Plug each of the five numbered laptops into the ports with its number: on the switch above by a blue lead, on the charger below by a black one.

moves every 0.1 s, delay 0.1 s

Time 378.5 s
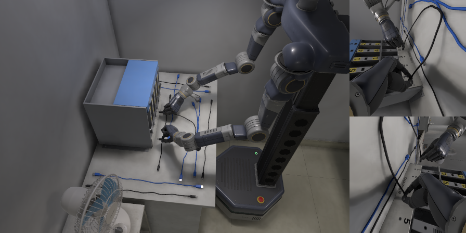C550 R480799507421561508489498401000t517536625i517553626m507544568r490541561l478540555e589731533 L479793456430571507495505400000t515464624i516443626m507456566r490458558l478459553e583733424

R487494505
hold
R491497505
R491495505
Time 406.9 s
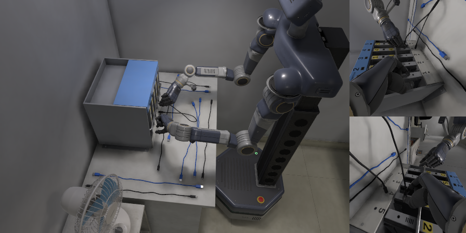C550 R476780508419559499500498400000t516537624i516558626m506545563r490543556l478542551e590758538 L473774458429569511489505401009t515470624i515436626m507456574r490460566l479461560e577758424

R506500498500509500500
R508500497t500513496i503485495
R508499498500502501500t501508498i502490497r500501499
R507499499t500507498i501491497
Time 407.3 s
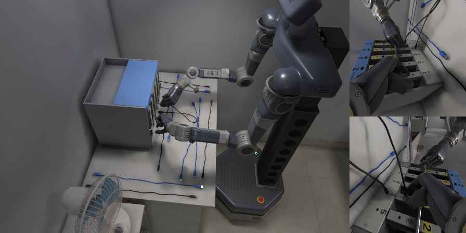C550 R478780508419559506492498400000t514537624i516558626m506545563r490543556l478542551e594759537 L473774458429569511489505401009t515470624i515436626m507456574r490460566l479461560e577758424

R506499500t501508498i501492497r500500501l501499501
Rm500500501
hold
R501500500
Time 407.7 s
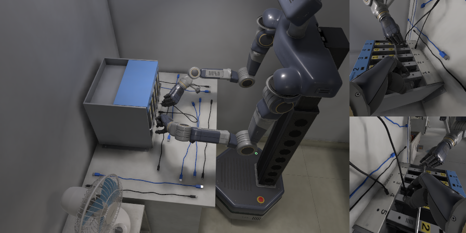C550 R480780508419558506491498400000t514536624i516558626m506545564r490543557l478541551e597760536 L473774458429569511489505401009t515470624i515436626m507456574r490460566l479461560e577758424

hold
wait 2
R498499500
R496500501
R497500501
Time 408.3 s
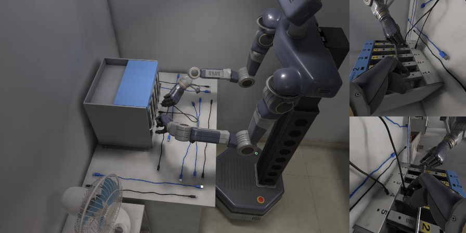C550 R479780508419558506491498400000t514536624i517558626m506545564r490543557l478541551e596759536 L473774458429569511489505401009t515470624i515436626m507456574r490460566l479461560e577758424

hold
R501499500t502508498
hold
hold
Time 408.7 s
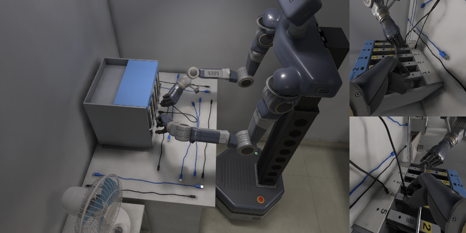C550 R478780508419558506491498400000t514536624i517558626m506545564r490543557l478541551e595759536 L473774458429569511489505401009t515470624i515436626m507456574r490460566l479461560e577758424

hold
R501499501
hold
R500499501
